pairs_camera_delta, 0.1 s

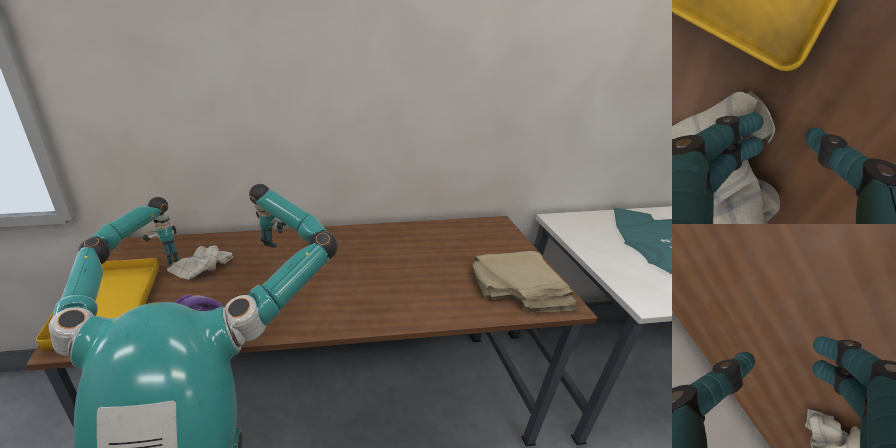R -229 49 1661, 13 64 76, -39 74 -56, 50, tips 0 -34 145, 12 33 147, -12 33 147. L -674 134 1778, 2 86 51, -52 -42 74, 36, tips 0 27 146, 12 -26 146, -12 -25 146. Base. Camera 1877, 0 -85 -52

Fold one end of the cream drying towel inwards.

R: position x=+0 y=+0 z=+0 grip=+1 thumb thumb_x=+0 thumb_y=+0 thumb_z=+0 index index_x=+0 index_y=+0 index_z=+0 middle middle_x=+0 middle_y=+0 middle_z=+0 | L: position x=+0 y=+6 z=+2 rotation rx=-0.7 ry=+0.0 rz=+0.0 grip=+1 thumb thumb_x=+0 thumb_y=+0 thumb_z=+0 index index_x=+0 index_y=+0 index_z=+0 middle middle_x=+0 middle_y=+0 middle_z=+0
